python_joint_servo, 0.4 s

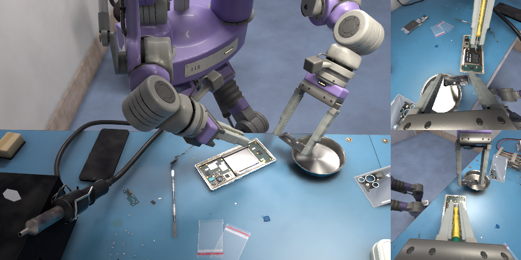R joints 33 24 122 48 98 70, 412 -288 840, 16 69 -70, 97 -23 -1, 11. L joints -23 33 112 34 70 102, 478 -201 822, -3 -62 -79, -100 3 1, 65. Torso joints 225. Camera 764 -653 1365, -58 42 -70, 64 77 -7
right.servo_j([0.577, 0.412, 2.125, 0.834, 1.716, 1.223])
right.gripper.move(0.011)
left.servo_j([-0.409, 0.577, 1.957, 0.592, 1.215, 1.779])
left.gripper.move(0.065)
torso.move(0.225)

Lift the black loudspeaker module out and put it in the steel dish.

right.servo_j([0.613, 0.465, 2.158, 0.987, 1.808, 1.221])
right.gripper.move(0.000)
left.servo_j([-0.351, 0.612, 1.948, 0.585, 1.155, 1.854])
left.gripper.move(0.061)
